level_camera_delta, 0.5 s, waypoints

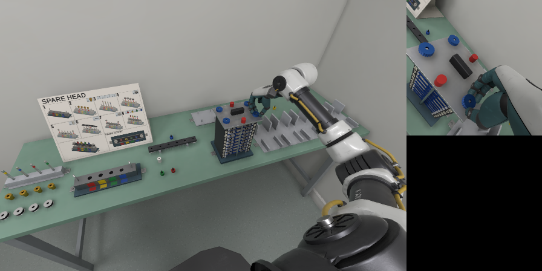R 218 470 591, 0 100 0, -61 0 79, 16, tips 13 30 124, 23 65 125, 5 58 124, -10 43 55, -22 42 50. Base. Head -28 45. Camera 713, 0 71 70, 100 0 0

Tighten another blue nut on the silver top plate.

R496500497500486500515t501491500i501509500m499511500r500499502l501500500 B500500500
